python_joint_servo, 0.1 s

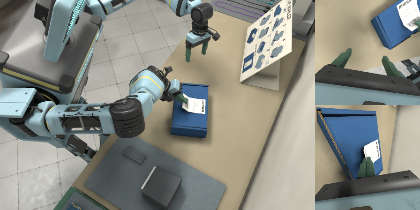R joints 125 1 -117 101 51 -71 21, 531 55 104, 70 4 -71, 71 5 70, 0. L joints 125 48 -104 87 109 -79 -7, 552 280 163, 0 -20 -98, -67 -72 15, 90. Torso joints 447. Base. Camera 551 -598 1072, -11 53 -84, 98 18 -2
right.servo_j([2.178, 0.009, -2.041, 1.755, 0.895, -1.238, 0.370])
right.gripper.move(0.000)
left.servo_j([2.186, 0.846, -1.822, 1.512, 1.894, -1.382, -0.117])
left.gripper.move(0.090)
torso.move(0.447)
base.move(0.000, 0.000, 0.000)

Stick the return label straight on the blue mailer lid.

right.servo_j([2.166, 0.007, -2.047, 1.756, 0.881, -1.239, 0.380])
right.gripper.move(0.013)
